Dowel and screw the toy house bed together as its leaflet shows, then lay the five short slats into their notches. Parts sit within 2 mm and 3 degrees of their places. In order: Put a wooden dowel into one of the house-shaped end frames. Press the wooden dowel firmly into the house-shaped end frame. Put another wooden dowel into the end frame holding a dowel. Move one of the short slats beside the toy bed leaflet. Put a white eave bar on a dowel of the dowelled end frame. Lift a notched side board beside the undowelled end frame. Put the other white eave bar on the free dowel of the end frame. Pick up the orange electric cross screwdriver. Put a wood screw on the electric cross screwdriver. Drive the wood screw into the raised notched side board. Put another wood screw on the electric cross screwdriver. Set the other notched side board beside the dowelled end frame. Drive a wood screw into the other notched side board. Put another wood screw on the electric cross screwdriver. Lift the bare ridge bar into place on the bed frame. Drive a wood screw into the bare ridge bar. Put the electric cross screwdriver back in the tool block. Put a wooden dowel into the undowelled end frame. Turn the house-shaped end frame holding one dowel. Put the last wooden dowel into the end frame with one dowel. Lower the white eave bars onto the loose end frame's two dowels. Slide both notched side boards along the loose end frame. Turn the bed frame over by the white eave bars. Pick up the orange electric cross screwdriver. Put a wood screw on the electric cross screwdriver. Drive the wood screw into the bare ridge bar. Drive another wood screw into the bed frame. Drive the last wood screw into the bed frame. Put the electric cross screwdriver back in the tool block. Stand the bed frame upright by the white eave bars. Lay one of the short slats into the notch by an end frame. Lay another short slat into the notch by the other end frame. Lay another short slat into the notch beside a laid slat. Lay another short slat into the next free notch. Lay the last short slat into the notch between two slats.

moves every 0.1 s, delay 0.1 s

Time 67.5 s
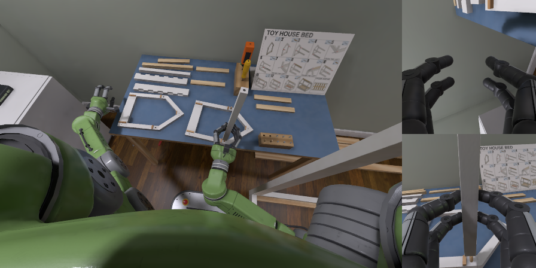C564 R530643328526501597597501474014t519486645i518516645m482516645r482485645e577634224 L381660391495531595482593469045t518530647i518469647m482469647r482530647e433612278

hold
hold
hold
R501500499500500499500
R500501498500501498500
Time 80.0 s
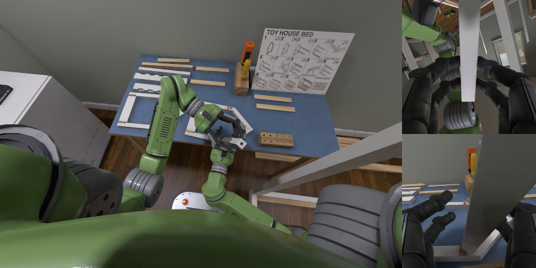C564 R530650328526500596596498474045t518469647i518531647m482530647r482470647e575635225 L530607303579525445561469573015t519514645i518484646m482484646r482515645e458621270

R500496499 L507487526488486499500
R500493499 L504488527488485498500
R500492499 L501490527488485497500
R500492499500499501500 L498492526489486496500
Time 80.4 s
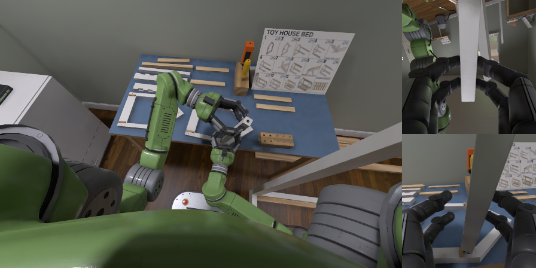C564 R530648328526500597596498474046t518469647i518531647m482531647r482469647e576634225 L532602314588516456546481587015t519514645i518484646m482484646r482514645e458622272

R499492499 L496495525490487496500
R499493498 L494497522490487496500
R499494498 L493498518491489497500
R500495499 L493499515493491497500i500552457r500452462
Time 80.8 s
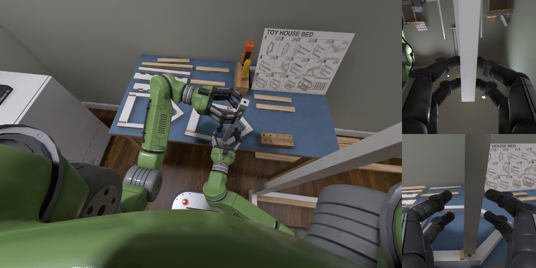C564 R529645328525500597597499475046t518469647i518531647m482531647r482469647e577634225 L530600326596505473527495596015t519514645i518484646m482484646r482514645e457623271

R500496499 L494500511495493497500
R500497499 L495500507496495498500
L497499503498497499500
hold
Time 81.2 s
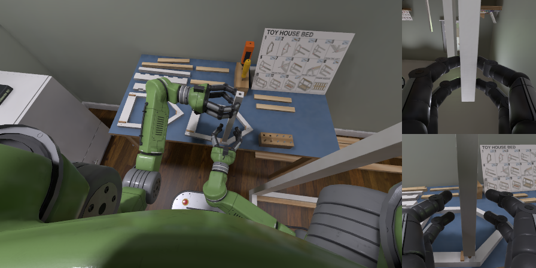C564 R530644328525500597597499475046t518469647i518531647m482531647r482469647e577634224 L529600330598501481519501598015t519514645i518484646m482484646r482515645e456624270

hold
hold
L500500499
hold
R499499499
L500499499
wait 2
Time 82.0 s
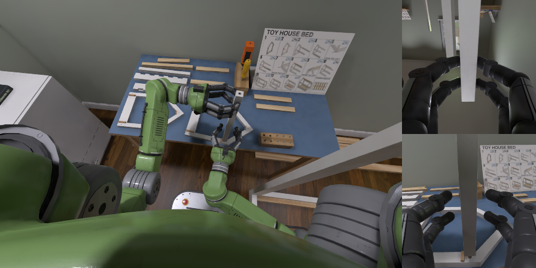C564 R529643328525500597597499475046t518469647i518531647m482531647r482469647e577634225 L529600330598501481519500598015t519514645i518484646m482484646r482515645e456624270

R500500499500499501500 L500500499501501500500
R500501499 L500501498501502499500
L500501498501502499500
hold
hold
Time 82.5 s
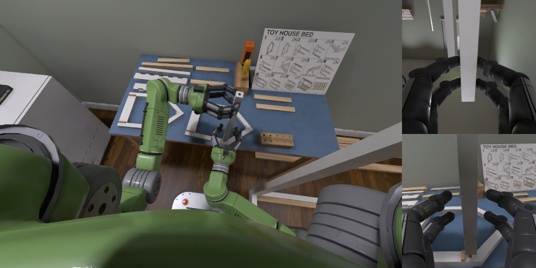C564 R529644328525500597597500475046t518469647i518531647m482531647r482469647e577634224 L529600330598500479521499598015t519514645i518484646m482484646r482515645e456624271

hold
Rt500506500i500494500m500494500r500506500 L499499499
Rt500512500i500488500m500489500r500512500
Rt500512500i500487500m500488500r500512500
Rt500513500i500487500m500488500r500513500
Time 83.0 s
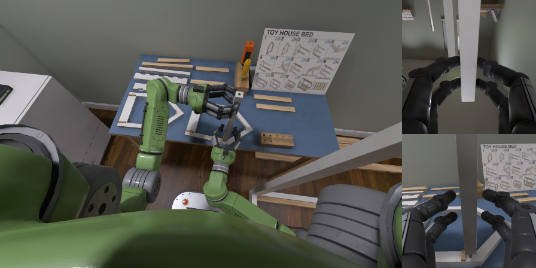C564 R529644328525501597597500475031t518477647i518524647m482524647r482476647e577634224 L529600330598500479521499598015t519514645i518484646m482484646r482515645e456624271

Rt500506500i500494500m500494500r500506500
Rt500512496i500483494m500484494r500517494 Lt500464475i500552456m500551457
Rt500526486i500463478m500463479r500536479
Rt500538473i500449458m500449459r500550460
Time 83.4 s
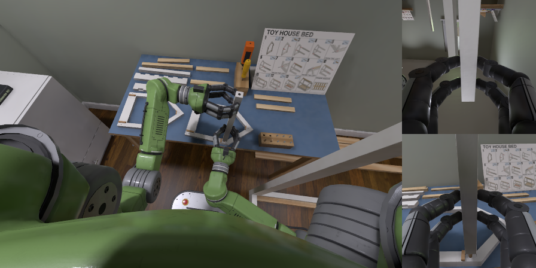C564 R529644328525500597597500475016t518484647i518517647m482517646r482484646e577634224 L529600330598500479521499598015t519514645i518484646m482484646r482515645e456624271

Rt500539472i500448456m500449458r500550458
Rr500549459
Rr500549460
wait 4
L499500499
hold
hold
R499500500501500501500 L500501499501500501500
R499501501502500501500
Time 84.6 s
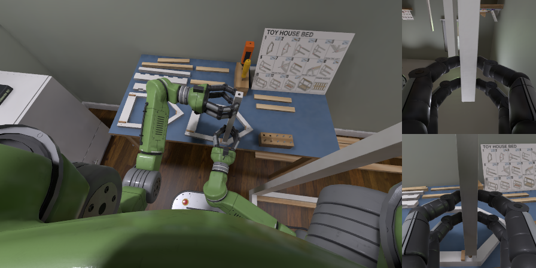C564 R529644328525500597597500475014t518486646i518516646m482516645r482486645e577634224 L529601330598500479521499598015t519514645i518483646m482484646r482515645e456624271

L499501499501500500500
R500501499 L499501499
R500502499 L499503499
R500503499 L500504499
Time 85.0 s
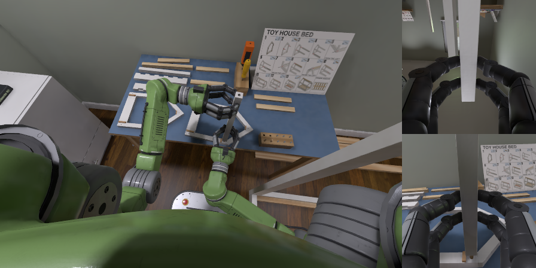C564 R529645329525499597597501475014t518486646i518516646m482516645r482486645e576634224 L528601330598501479521498598015t519514645i518484646m482484646r482515645e456624270

R500504499 L500504499i500552455m500551456r500452463
R499503499 L500504499
R499502499 L499503499
R499502499r500548462 L499503499
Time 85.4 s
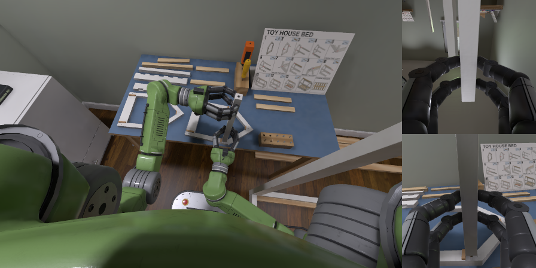C564 R529646329525499597597501475014t518486646i518516646m482516645r482486645e576634225 L529603330598500479521498598015t519514645i518484646m482484646r482515645e456625270

hold
R500501499
hold
hold
R500503499 L500503500
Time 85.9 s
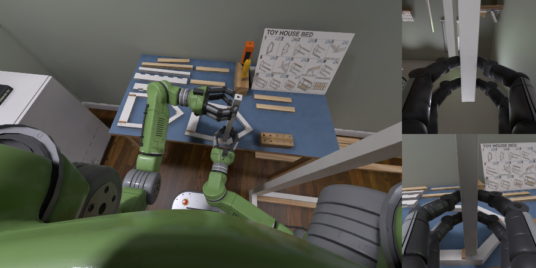C564 R529647329525499597597501475014t518486646i518516646m482516645r482486645e576634225 L528603330598500479521498598015t519514645i518484646m482484646r482515645e456625270

R500504499 L500505500
R500505499 L500506500
R500506499 L500507500
R500507499 L500507500
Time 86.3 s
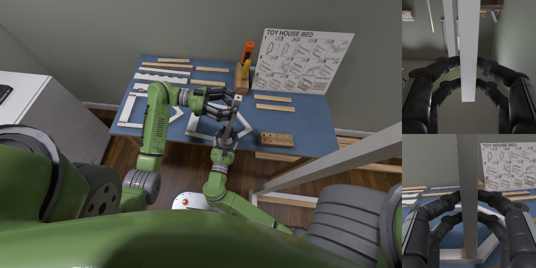C564 R529648329525499597597501475014t518486646i518516646m482516645r482486645e576634225 L529604330598500479521498598015t519514645i518484646m482484646r482515645e456625270

R500507499 L500507500
R500507499 L500508500
R500507500 L500508500
R500507500
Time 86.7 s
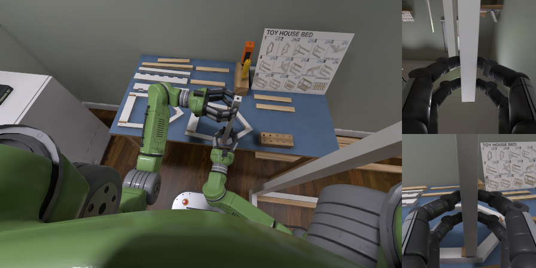C564 R529649329525498597597501475014t518486646i518516646m482516645r482486645e576635226 L529605330598500479521498598015t518514645i518484646m482484646r482515645e456625270

hold
L500507501
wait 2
R500507499 L500508500
R500509499 L500510500
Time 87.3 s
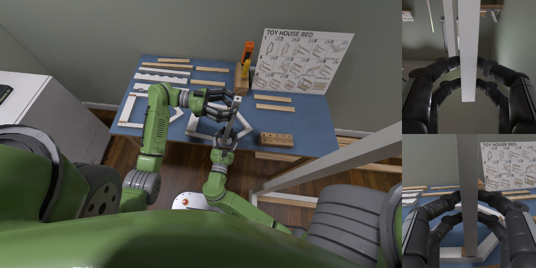C564 R529649329525498597597501475014t518486646i518516646m482516645r482486645e575635226 L529606330598500479521498598015t518514645i518484646m482484646r482515645e456625270

R500510500 L500511501
R500510500 L500511501
R500510500 L500511501t500463474i500551458m500551458r500451459
R500510500r500549460 L500511501
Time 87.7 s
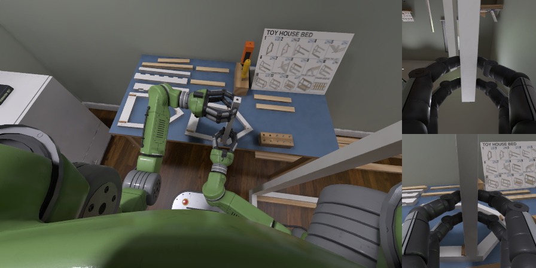C564 R529650329525498597597501475014t518486646i518516646m482517645r482486645e575635226 L528607330598500479521498598015t518514645i518484646m482484646r482515645e456626270

hold
hold
R500511500 L501512502
R500512500 L500513502
L500513502500500502500
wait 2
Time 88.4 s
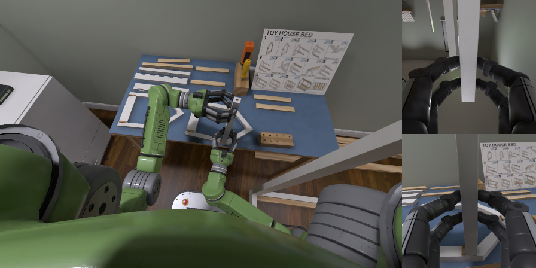C564 R529650330525497597597501475015t519486646i518516646m482517646r482486645e575635227 L528607330598500479521497598015t518514645i518483646m482484646r482515645e456626271

R500509500 L501510502
R500505500 L501506502
R500503500 L500503502
R500501500t500530482i500457471m500457472r500540472 L500501502t500471483i500543472m500543472r500459473
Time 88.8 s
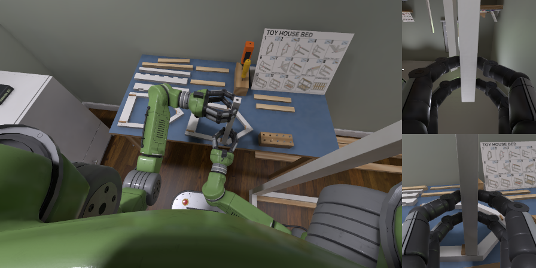C564 R529650329525498597597501475014t518486645i518516646m482517646r482486645e575635226 L529607330598500479521497598015t518514645i518483646m482484646r482514645e456626270

R500500499t500511495i500483493m500483493r500516493 Lt500489496i500517494m500517494r500484494
Rt500499500i500500501m500500501r500500501 Lt500501500i500500501m500500501r500500501
Rt500499500i500501500m500501500r500499500 Lt500501500i500499500m500499500r500501500
Rt500499500i500501500m500501500r500499500 Lt500502499i500499499m500499499r500501499
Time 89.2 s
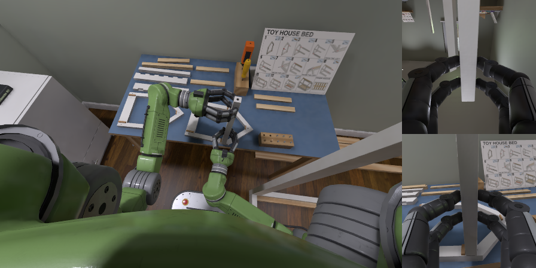C564 R529650328525499597597501475017t518484646i518517647m482518646r482485646e576634225 L528606330598501479521498598017t518515646i518482647m482483647r482516646e456625269

Rt500498499i500501499m500501499r500499499 L500501499500500500500t500501499i500499499m500499499r500501499
Rt500495500i500505500m500505500r500494500 Lt500505500i500495500m500495500r500505500
Rt500491500i500508499m500508500r500490500 Lt500510501i500491500m500491500r500509501
Rt500493501i500507500m500507500 Li500493500m500492500r500509501
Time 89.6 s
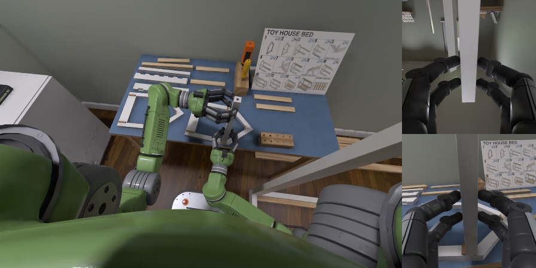C564 R529650328525499597597501475025t518480646i518521647m482522646r482481646e576634225 L528607330598501479521498598025t518520645i518479647m482479646r482520646e456625269

Ri500504500m500503500r500495501 Lt500505501m500495500r500506501
Ri500501500
hold
hold
R496500484 L487500502
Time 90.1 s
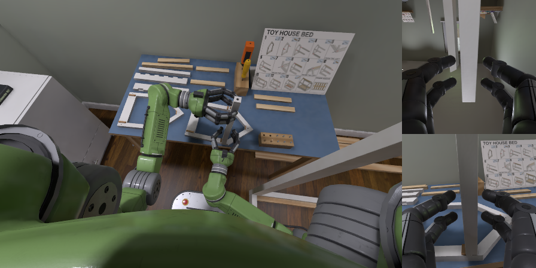C564 R529650328525499597597501475036t518474646i518526646m482526646r482474647e576634225 L528607330598501479521498598038t518527646i518473646m482473646r482527647e456625269

R494500467 L474499504
R500500458 L469499505
R512500460 L471500505
R532500477 L482500503
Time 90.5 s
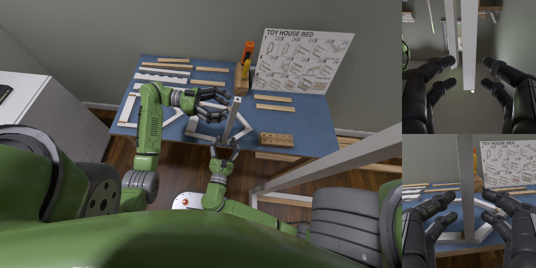C564 R529650315524499597597501476036t518474646i518526646m482526646r482474647e587632232 L518607332598501479521498598038t518526646i518473646m482473646r482527647e454625271

R548500495 L494499501
R549500501
R539499500
R521499499
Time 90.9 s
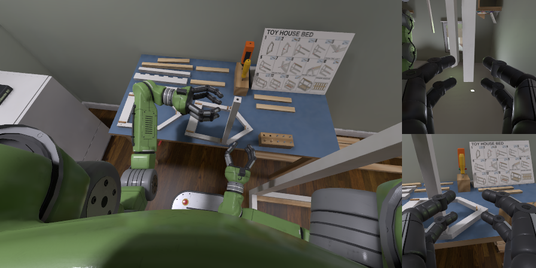C564 R547650312525500597597501475036t518474646i518526646m482526646r482474647e597623218 L515607333598501479521498598038t518526646i518473646m482473646r482527647e453625271

hold
hold
hold
R500500500
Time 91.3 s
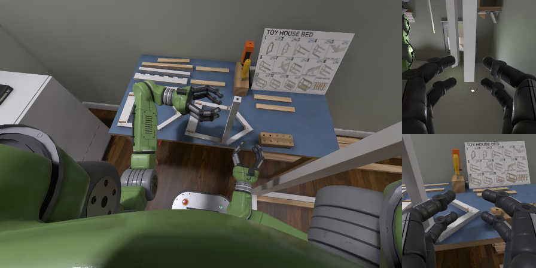C564 R550650312525499597597501475036t518474646i518526646m482526646r482474647e597622216 L515607333598501479521498598038t518526646i518473646m482473646r482527647e454625271

hold
R500500499 B503500500
B514500500
B526500500
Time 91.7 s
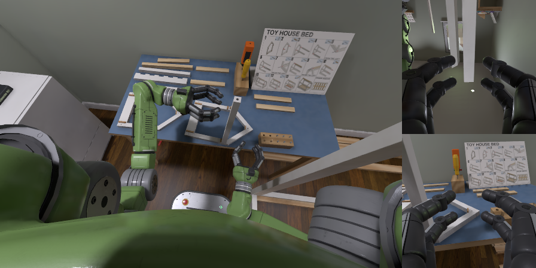C564 R550650312525499597597501475036t518474646i518526646m482526646r482474647e597622218 L515606333598501479521498598038t518526646i518473646m482473646r482527647e454625274

B530500500
B523500500
hold
hold
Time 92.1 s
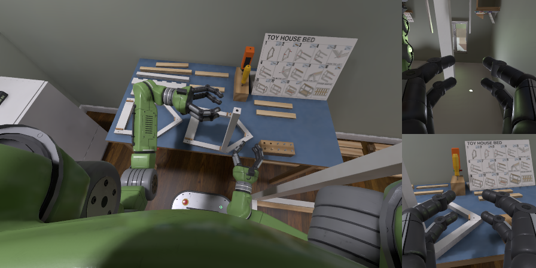C564 R550651311525500597597501475036t518474646i518526646m482526646r482474647e597622214 L515607332598501479521499598038t518526646i518473646m482473646r482527647e453625269

hold
hold
hold
hold
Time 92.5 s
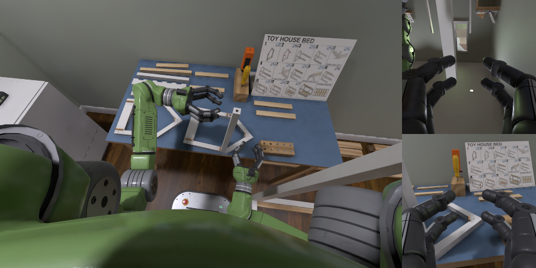C563 R550650312524499597597501476036t518474646i518526646m482526646r482474647e598622218 L515606333598501479521498598038t518526646i518473646m482473646r482527647e454625273

hold
hold
hold
L491505506501500503500t500502500i500499500m500499500r500501500
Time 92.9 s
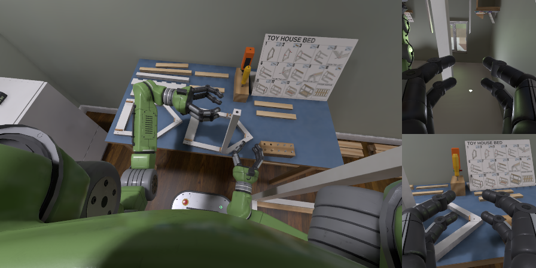C564 R550650312525499597597501475036t518474646i518526646m482526646r482474647e597622216 L515607332598501479521498598038t518526646i518473646m482473646r482527647e453625271

L482513519501500506500t500507500i500493500m500493500r500507500
L473520530501499509500t500507500
L468522536502499512500
L466523538503499514500
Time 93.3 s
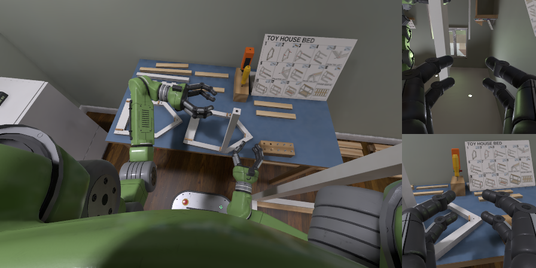C564 R550650312525499597597501475036t518474646i518526646m482526646r482474647e597622216 L508612340597509479521499598047t518532647i518468647m482469646r482531647e452624279

L465522538503499515500t500501500
L464522539503499517500
L464522539503499518500
L465522539503499519500
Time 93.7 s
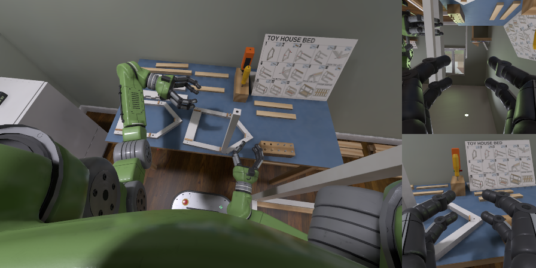C564 R550650312525499597597501475036t518474646i518526646m482526646r482474647e597622216 L491624359592533481521499598052t518534646i518466646m482466646r482534647e446615299

L465521539504498520500
L465521539505498522500e491478532
L465522538505498524500
L467522537505498527500
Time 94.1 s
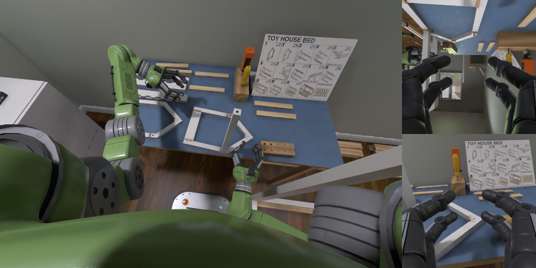C564 R550650312525499597597501475036t518474646i518526646m482526646r482474647e597622216 L478633375582555483520500598052t518534646i518466646m482466646r482534647e442607310

L469523537506498529500
L473522533506498530500
L477522528506498531500
L483522521507498531500
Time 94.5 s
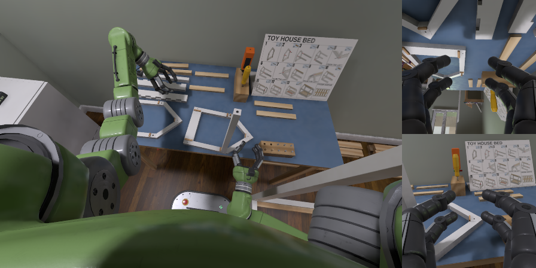C564 R551650312525499597597501475036t518474646i518526646m482526646r482474647e598622216 L464645390554583489518502598052t518534646i518466646m482466646r482534647e442601322

L489521515507498530500
L495521509506498528500
L499521504506499524500
L501523501504499516500
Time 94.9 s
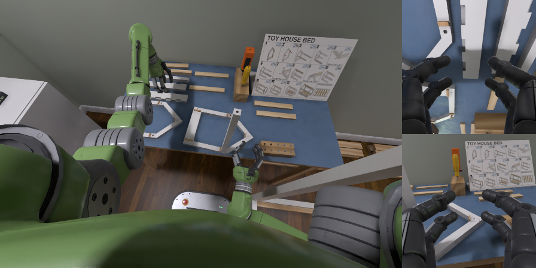C564 R550650312525499597597501475036t518474646i518526646m482526646r482474647e597622216 L457655398515599496515501599052t518534646i518466646m482466646r482534647e450603324

L501524500503499508500
L500516499502500503500
hold
hold
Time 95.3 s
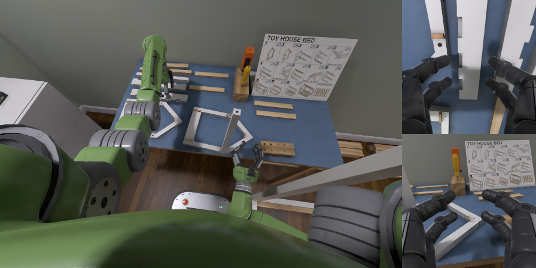C564 R550650312525499597597501475036t518474646i518526646m482526646r482474647e597622216 L456664398501600500515500599052t518534646i518466646m482466646r482534647e455607321

L501499499
hold
hold
L500499500
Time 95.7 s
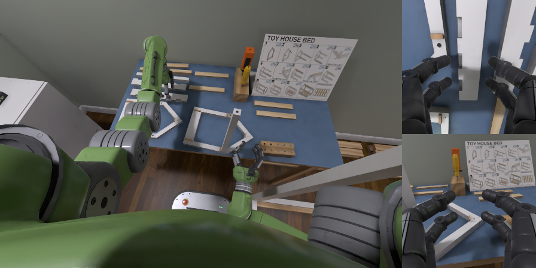C564 R550650312525499597597501475036t518474646i518526646m482526646r482474647e597622216 L457664398500600501515499599052t518534646i518466646m482466646r482534647e455607321

hold
hold
hold
L500509500
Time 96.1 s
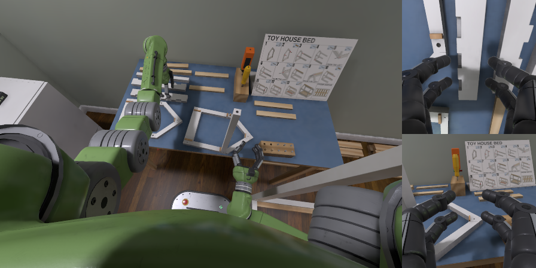C564 R550650312525499597597501475036t518474646i518526646m482526646r482474647e597622216 L457664399500600501515499599052t518534646i518466646m482466646r482534647e455607321

L500518500499500501500
L499520500
L499517500
L500515499
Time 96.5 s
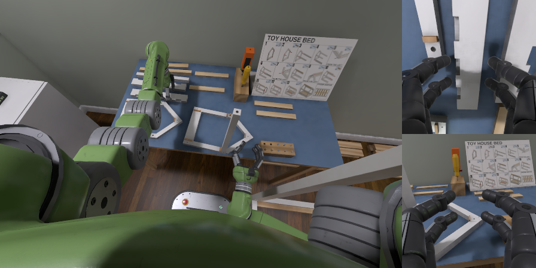C564 R550650312525499597597501475036t518474646i518526646m482526646r482474647e597622216 L456672399500600499515501599052t518534646i518466646m482466646r482534647e455606322

L500512499
L500506499
hold
hold
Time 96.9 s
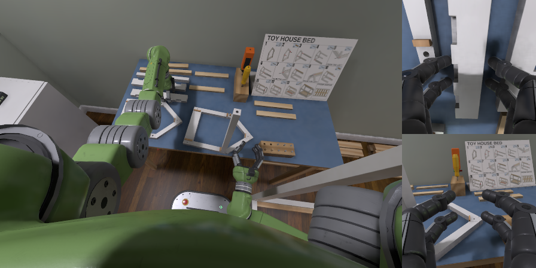C564 R550650312525499597597501475036t518474646i518526646m482526646r482474647e597622216 L457675399499600499515501599050t518534646i518468646m482466646r482534647e455606323

Lt500497500i500502500m500503500r500497500
Lt500492500i500508500m500508500r500491500
Lt500497500i500501500m500501500r500498500
Lt500489497i500516496m500516496r500483495
Lt500475490i500536484m500536485r500464484
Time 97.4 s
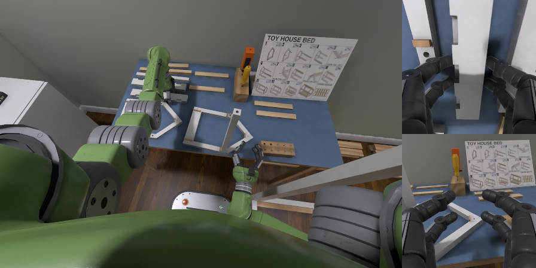C564 R550650312525499597597501475036t518474646i518526646m482526646r482474647e597622216 L457675399499600499515501599043t518530647i518471646m482470646r482530647e455606322

Lt500461480i500553467m500553468r500447467
Lt500460479i500554464m500554465r500446465
Li500554465m500553466
Lr500447466
Lt500462480
hold
L500496499
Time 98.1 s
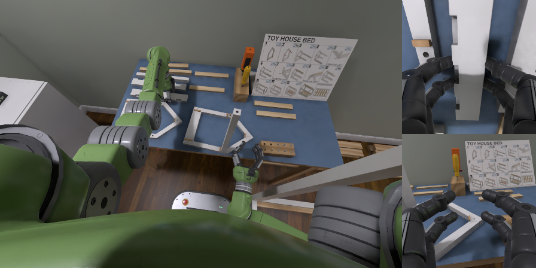C564 R550650312525499597597501475036t518474646i518526646m482526646r482474647e597622216 L457675399500600500515501599038t518527645i518473645m482473645r482526645e455606322

L500483499
L499469499502498498500
L499460497509490494500
L498456493516482491500
